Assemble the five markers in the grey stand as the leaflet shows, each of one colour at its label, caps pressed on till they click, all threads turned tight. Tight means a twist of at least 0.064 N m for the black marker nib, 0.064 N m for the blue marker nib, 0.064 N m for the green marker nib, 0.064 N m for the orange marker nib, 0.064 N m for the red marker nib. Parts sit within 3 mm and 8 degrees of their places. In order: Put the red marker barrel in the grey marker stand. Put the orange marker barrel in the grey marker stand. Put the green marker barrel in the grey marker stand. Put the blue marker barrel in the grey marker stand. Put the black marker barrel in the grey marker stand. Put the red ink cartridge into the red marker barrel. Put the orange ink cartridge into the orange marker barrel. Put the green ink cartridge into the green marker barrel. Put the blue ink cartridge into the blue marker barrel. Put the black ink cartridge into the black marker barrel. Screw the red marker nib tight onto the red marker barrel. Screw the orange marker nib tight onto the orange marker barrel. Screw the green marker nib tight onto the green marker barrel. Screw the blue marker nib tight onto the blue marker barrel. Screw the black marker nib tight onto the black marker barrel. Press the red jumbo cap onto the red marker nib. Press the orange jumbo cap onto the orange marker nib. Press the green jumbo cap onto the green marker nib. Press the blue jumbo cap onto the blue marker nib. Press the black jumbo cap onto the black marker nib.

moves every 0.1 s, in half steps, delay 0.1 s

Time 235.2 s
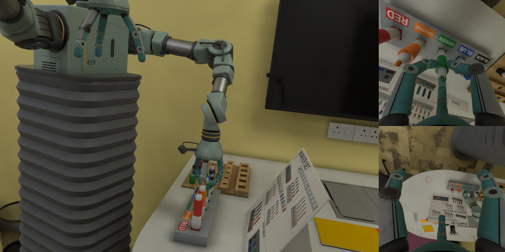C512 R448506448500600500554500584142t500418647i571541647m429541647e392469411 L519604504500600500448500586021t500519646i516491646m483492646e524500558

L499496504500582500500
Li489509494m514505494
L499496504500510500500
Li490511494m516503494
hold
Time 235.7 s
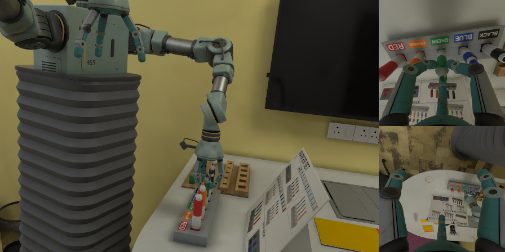C512 R448506448500600500554500584142t500418647i571541647m429541647e392469411 L519604504500600500482500598021t500519646i515490646m482492646e523498557

Lt500493497i493508496m512503495
L499498502500498500500t500498499i497502498m504501498
L499498502500494500500t500501500i500499500m499500500
L499498504500492500500t500502500i501499500m498499500
L497498503500486500500t500503500i503498500m497499500
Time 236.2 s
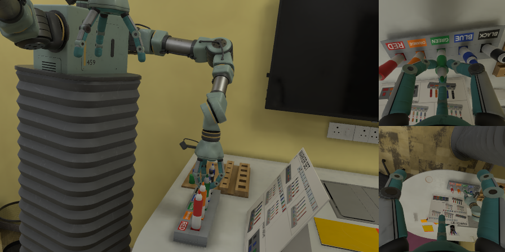C512 R448506448500600500554500584142t500418647i571541647m429541647e392469411 L519604504500600500479500598024t500520646i516489646m481491647e523499557

L497498503500458500500i502499500
L499496502500426500500
L499496504498398499500
L499496504498392499500e504522516
L499496504500424500500i502499500m500499500
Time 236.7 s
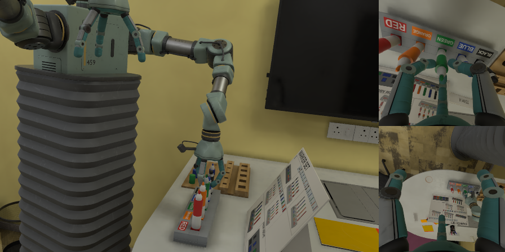C512 R448506448500600500554500584142t500418647i571541647m429541647e392469411 L519604504500600500429500571029t500522646i518488646m479491646e524501559

L499496502500462500500
Lt500501500i502500500m500498500
Lt500502501i502500500
Lm500498500
L499496504500502500500t500497501i497503500m504501500
L499496504500504500500t500495500
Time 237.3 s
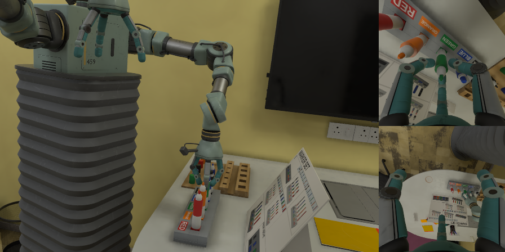C512 R448506448500600500554500584142t500418647i571541647m429541647e392469411 L519604504500600500418500558032t500524647i521487646m479489646e524502560

L499498504500506500500t500495500m504502500
L499498502500508500500t500494500i496502500m504502500
L499498502500514500500t500499500i500501500m504502500
L499498504500540500500t500498499i498502499m502501499
L499500504500572500500t500494497i492505496m507504496
